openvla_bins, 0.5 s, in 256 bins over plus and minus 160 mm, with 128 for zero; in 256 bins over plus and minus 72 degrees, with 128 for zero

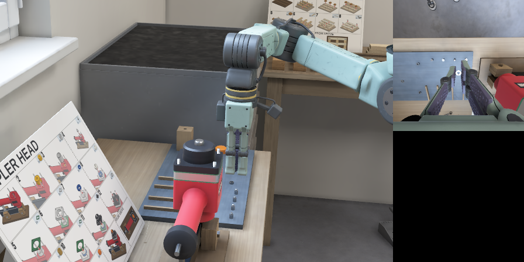R 86 72 1310, -3 94 34, -16 33 -93, 11. Base. Camera 628, 3 -94 -34

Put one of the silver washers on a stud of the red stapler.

112 74 41 128 132 130 0 128 128 128
